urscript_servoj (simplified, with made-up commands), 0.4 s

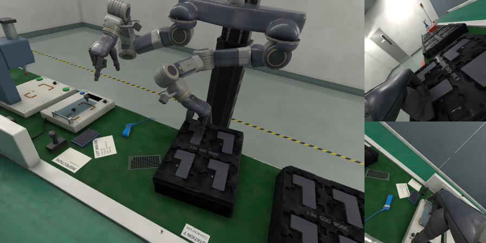R joints 75 70 -49 114 67 -101 20, 428 -349 207, 1 0 -100, 100 0 1, 72, tips 15 -12 123, 15 106 124, 6 44 74, -10 40 66, -22 39 59. L joints -81 74 82 75 -121 -104 98, 399 52 77, -2 21 -98, 12 -97 -21, 0, tips 21 -44 80, 17 -47 124, 6 -43 75, -10 -40 67, -22 -38 60. Torso joints 447. Camera 992 221 563, -74 -31 -60, -44 89 9
right: servoj([1.3071, 1.2172, -0.8483, 1.9876, 1.1716, -1.7586, 0.3571])
right: rq_move(64)
right: set_thumb([0.015, -0.012, 0.123])
right: set_index([0.015, 0.106, 0.124])
right: set_middle([0.006, 0.044, 0.074])
right: set_ring([-0.010, 0.040, 0.066])
right: set_little([-0.022, 0.039, 0.059])
left: servoj([-1.4220, 1.2862, 1.4228, 1.3050, -2.1100, -1.8142, 1.7078])
left: rq_move(255)
left: set_thumb([0.021, -0.044, 0.080])
left: set_index([0.017, -0.047, 0.124])
left: set_middle([0.006, -0.043, 0.075])
left: set_ring([-0.010, -0.040, 0.067])
left: set_little([-0.022, -0.038, 0.060])
set_torso([0.447])

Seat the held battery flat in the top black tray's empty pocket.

right: servoj([1.3061, 1.2188, -0.8474, 1.9863, 1.1726, -1.7593, 0.3575])
right: rq_move(65)
right: set_index([0.016, 0.105, 0.124])
right: set_middle([0.006, 0.043, 0.074])
left: servoj([-1.4193, 1.2952, 1.4130, 1.3092, -2.1139, -1.8208, 1.6915])
left: set_ring([-0.011, -0.040, 0.067])
